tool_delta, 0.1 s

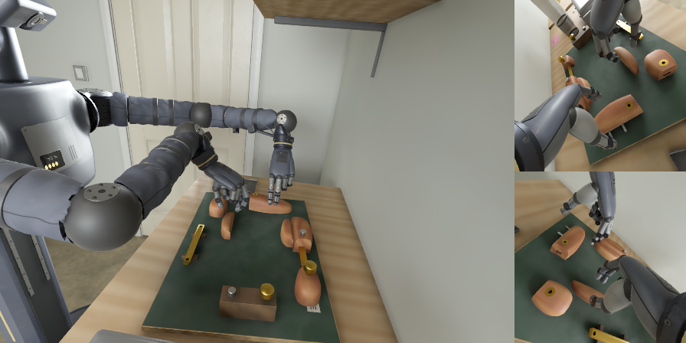R -48 380 601, 1 100 -2, 100 -2 -8, 33, tips 15 22 124, 24 71 125, 7 71 125, -10 41 61, -22 40 55. L 82 378 703, 1 99 17, 6 -17 98, 90, tips 15 6 124, 23 -100 126, 6 -99 125, -10 -40 66, -21 -39 60. Base. Camera 461, 3 41 91, 100 -8 0

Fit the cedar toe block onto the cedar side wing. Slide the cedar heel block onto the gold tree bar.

R504497500500500501510t500492500i499508500m500508500r500498502l500500501 L500500500500500500499t500500500i500500499m500500500l500500500 B500500500
